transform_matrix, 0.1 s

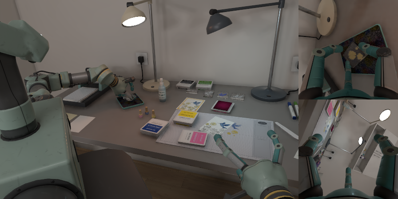R 499 -75 920, 34 94 -1, 2 1 100, 137, tips 0 -77 146, 66 38 147, -66 39 146. L 428 698 798, 61 37 -70, 15 -92 -36, 52, tips 0 38 147, 20 -12 143, -35 -20 147. Camera 128 -442 1309, 30 85 -43, 92 -37 -8
right matrix: -0.939 0.023 0.342 0.499 0.342 0.007 0.940 -0.075 0.019 1.000 -0.015 0.920; gripper: 0.137; thumb: 0.000 -0.077 0.146; index: 0.066 0.038 0.147; middle: -0.066 0.039 0.146
left matrix: 0.782 0.152 0.605 0.428 -0.108 -0.922 0.371 0.698 0.614 -0.356 -0.704 0.798; gripper: 0.052; thumb: 0.000 0.038 0.147; index: 0.020 -0.012 0.143; middle: -0.035 -0.020 0.147

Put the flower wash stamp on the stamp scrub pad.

right thumb: 0.000 -0.077 0.147; middle: -0.066 0.038 0.146
left matrix: 0.781 0.152 0.605 0.428 -0.108 -0.922 0.372 0.698 0.615 -0.356 -0.704 0.796; gripper: 0.037; thumb: 0.000 0.027 0.144; middle: -0.022 -0.007 0.143
